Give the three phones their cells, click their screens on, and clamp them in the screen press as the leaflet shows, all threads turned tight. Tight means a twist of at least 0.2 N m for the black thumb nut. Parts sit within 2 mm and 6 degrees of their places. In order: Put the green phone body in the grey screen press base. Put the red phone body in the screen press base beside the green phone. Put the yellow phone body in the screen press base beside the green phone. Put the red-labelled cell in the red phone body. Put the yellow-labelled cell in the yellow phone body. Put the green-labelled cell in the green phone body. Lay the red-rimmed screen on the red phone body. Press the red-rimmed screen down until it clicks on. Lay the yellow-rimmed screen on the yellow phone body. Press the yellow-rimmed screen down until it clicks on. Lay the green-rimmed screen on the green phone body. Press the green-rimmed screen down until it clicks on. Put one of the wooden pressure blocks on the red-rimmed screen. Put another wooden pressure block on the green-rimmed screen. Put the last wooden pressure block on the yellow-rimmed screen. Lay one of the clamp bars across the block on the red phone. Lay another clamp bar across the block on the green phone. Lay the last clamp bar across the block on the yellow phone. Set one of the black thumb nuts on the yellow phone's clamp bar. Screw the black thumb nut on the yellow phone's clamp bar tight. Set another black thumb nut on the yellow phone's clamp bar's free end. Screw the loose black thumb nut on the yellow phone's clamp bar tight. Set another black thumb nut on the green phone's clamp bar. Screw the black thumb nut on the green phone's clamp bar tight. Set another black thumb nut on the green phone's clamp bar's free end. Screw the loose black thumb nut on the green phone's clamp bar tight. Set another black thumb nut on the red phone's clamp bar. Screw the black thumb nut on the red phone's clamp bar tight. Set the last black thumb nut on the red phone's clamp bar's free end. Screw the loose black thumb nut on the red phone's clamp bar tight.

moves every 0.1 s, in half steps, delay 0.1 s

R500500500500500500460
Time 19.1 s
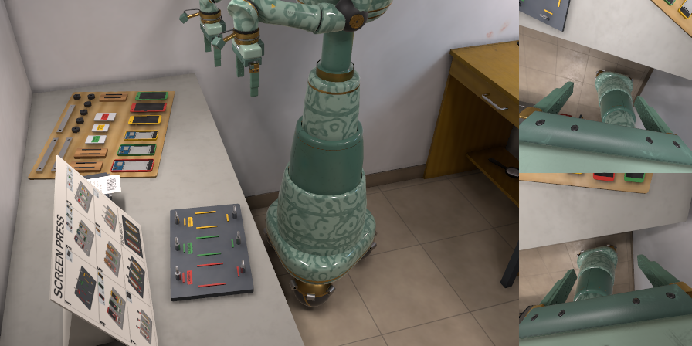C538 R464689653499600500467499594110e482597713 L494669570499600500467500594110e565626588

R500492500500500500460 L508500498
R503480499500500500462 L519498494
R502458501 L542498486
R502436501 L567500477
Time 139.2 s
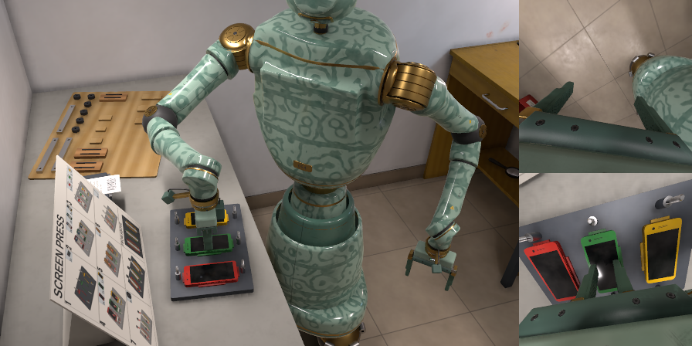C538 R471730477499600498487501599028e438682542 L631807512499600499413500549110e651699558

R500528500
R500530500
R500532500
hold
hold
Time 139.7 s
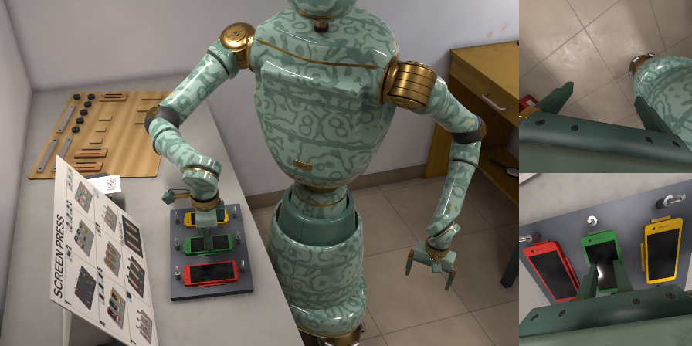C538 R471730477499600499486501599028e438683542 L631807512499600499413499549110e651699558

R500522500
R500512500
R500500500
R500488500
R500482500
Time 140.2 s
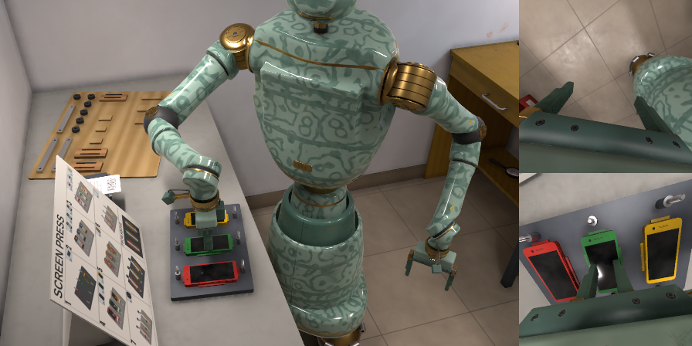C538 R471730477499600499487500599028e438683542 L631807512499600499413499549110e651699558

R500482500
R500490500
hold
hold
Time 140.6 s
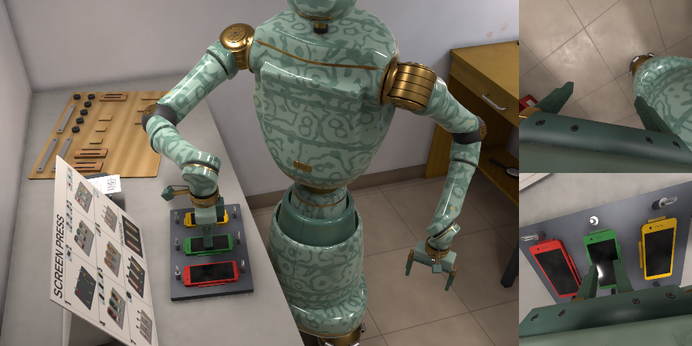C538 R471727477499600499487501599028e437681541 L631807512499600499413499549110e651699558

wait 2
R498486504500500500524
R492470510
R473452529
R452442551500502500500
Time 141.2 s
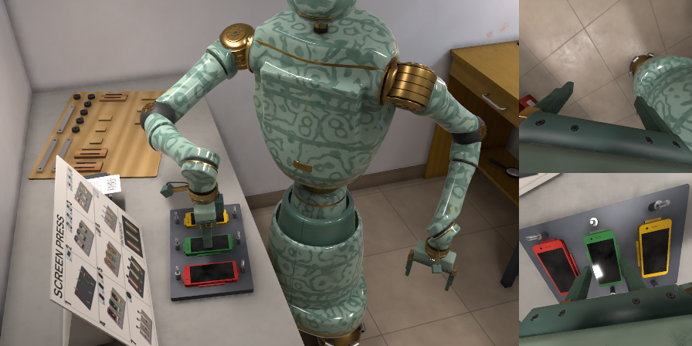C538 R470724478499600499487501599052e436679542 L631807512499600499413499549110e651699558

R429446571e439468569
R417458585503502499500e438476589
R411472593503502499500e442480603
R409480596502504501500e449480611
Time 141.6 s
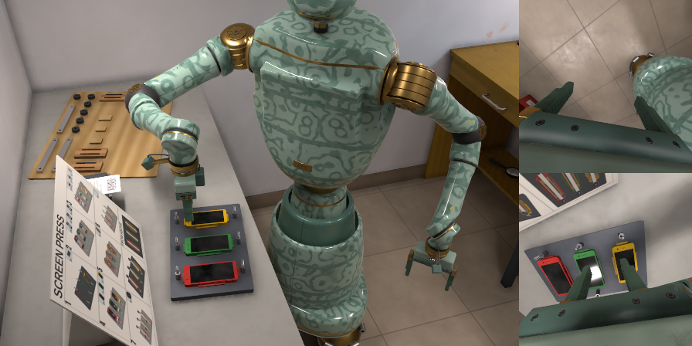C538 R457713491500600498488502599052e424672555 L631807512499600499413499549110e651699558

R409486596e460482615
R409490596503504499500e471482616
R407494595
R407496595503504499500
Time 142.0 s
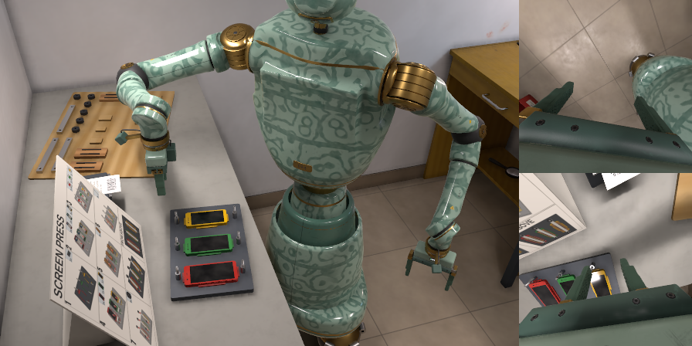C538 R438710511500600499490501600052e415668579 L631807512499600499413499549110e651699558

R409498596
R409500596502504501500
R410500594
R408502593500504500500
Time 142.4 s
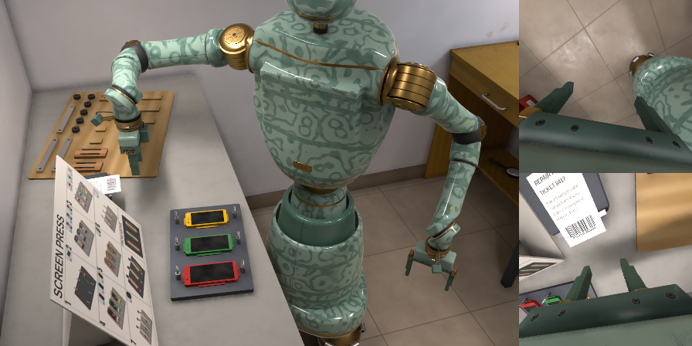C538 R418709531500600499493501600052e414662604 L631807512499600499413499549110e651699558

R408506593500504500500
R410510594502504501500
R411514593
R411518593502502501500
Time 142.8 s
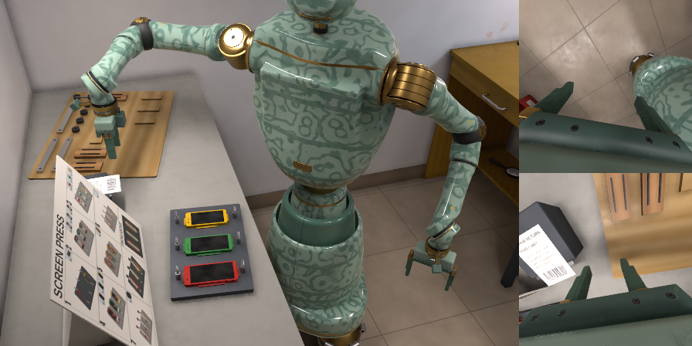C538 R396711554500600500496500600052e419650624 L631807512499600499413499549110e651699558

R412528591500502500500
R416538587500502500500
R429554573
R444564556502502501500
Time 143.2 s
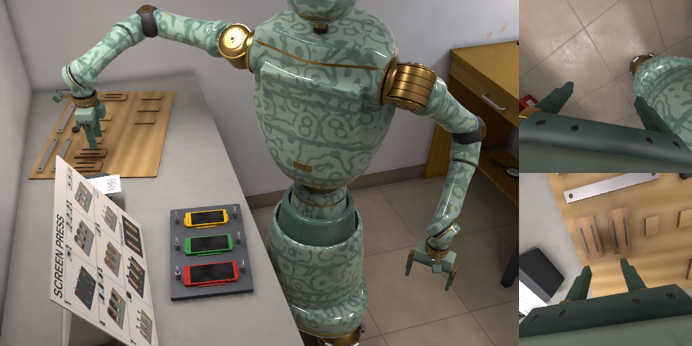C538 R377718573501600500497500600052e421646627 L631807512499600499413499549110e651699558

R469558531
R489542512
R500522500499500502500
hold
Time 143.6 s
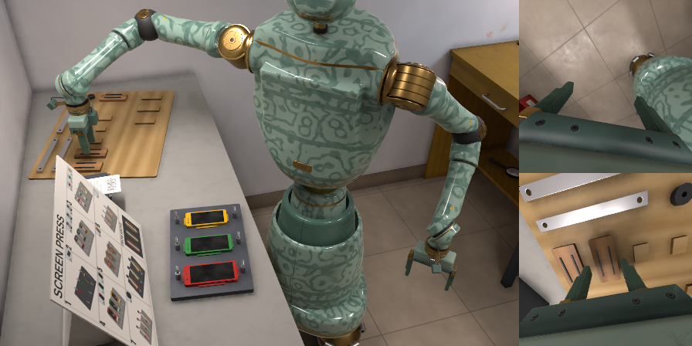C538 R371728579501600500498500600052e420649626 L631807512499600499413500549110e651699558

hold
hold
hold
R502510501
R502522501499500502500
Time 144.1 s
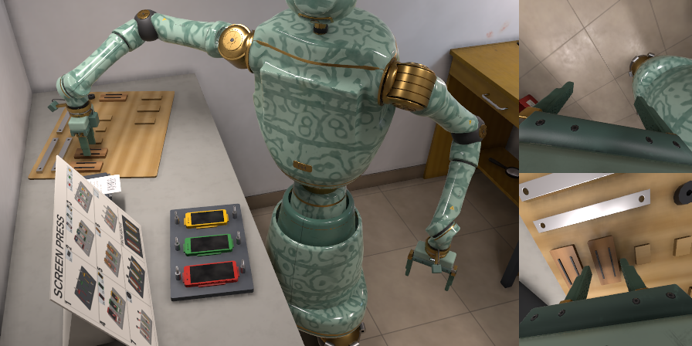C538 R371729578500600500498500600052e420649626 L631807512499600499413500549110e651699558

R502526501
R500520500499500502500
R500510500
hold
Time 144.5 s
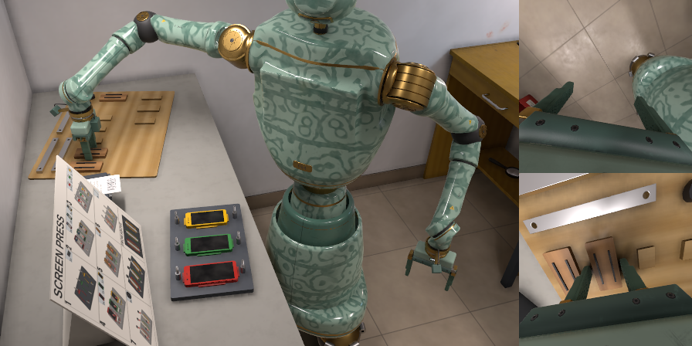C538 R372734579499600500498500600052e420650625 L631807512499600499413500549110e651699558

R502500501
R502500501500500500488
hold
R500498500
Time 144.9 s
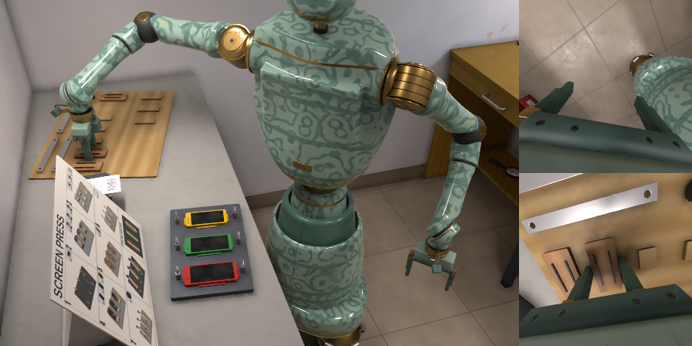C538 R372734579499600499498501600043e420650625 L631807512499600499413500549110e651699558

R500492500
R500486500500500500496
R500484500
R500484500
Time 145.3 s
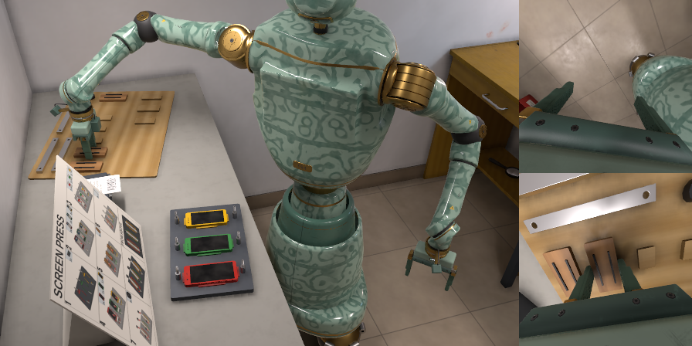C538 R372733579499600500498500600043e420649626 L631807512499600499413500549110e651699558

R500488500
hold
hold
hold
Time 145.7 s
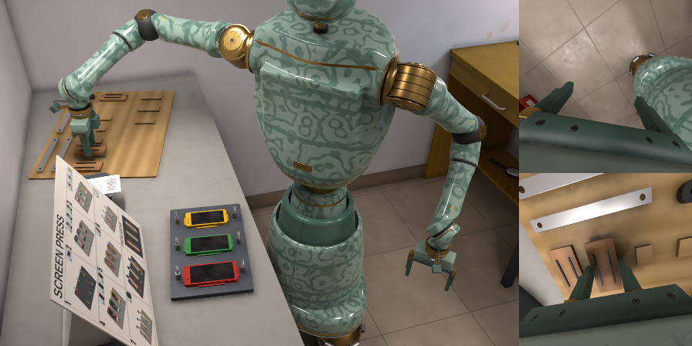C538 R372731579499600499498500600043e420649626 L631807512499600499413500549110e651699558

R501484498
R505466496
R516442484
R532426467498498499500
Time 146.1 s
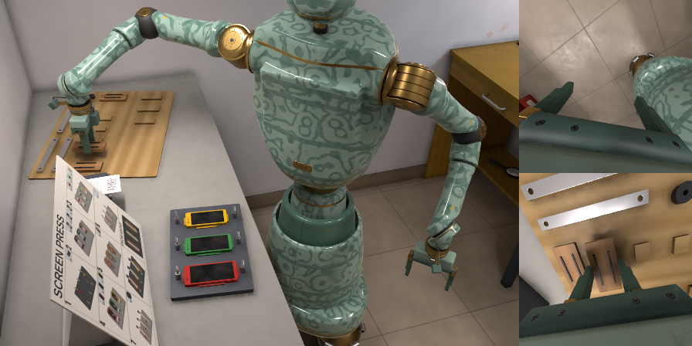C538 R372726578498600500498500600043e421647627 L631807512499600499413500549110e651699558

R555426446
R572440426500498500500
R584460413
R589476407501498498500
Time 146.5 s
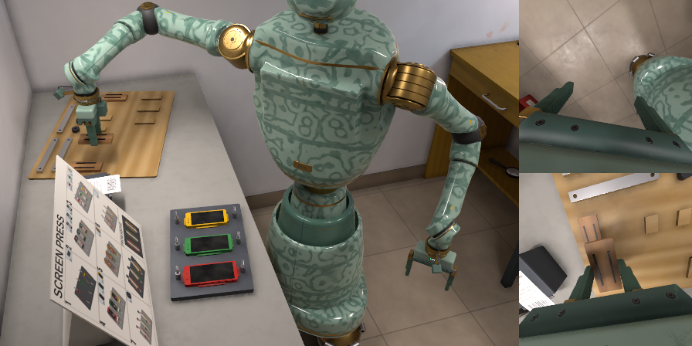C538 R385712565498600499497501600043e422644628 L631807512499600499413500549110e651699558

R590488406501496498500
R588494405
R588498405e476556428
R587500404498498499500e479550418
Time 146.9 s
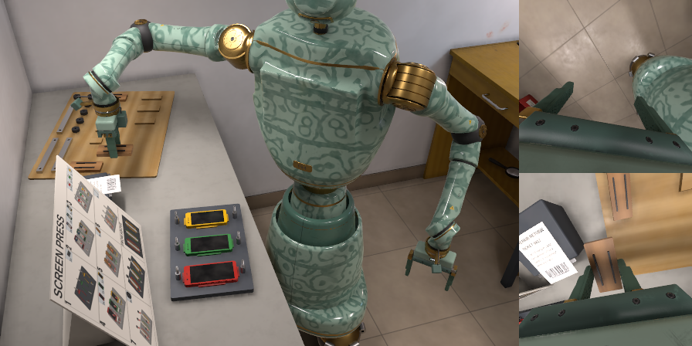C538 R406710543498600500495500600043e416657615 L631807512499600499413500549110e651699558

R587500404498496499500
R587500404500496500500
R583500402
R581500401500498500500
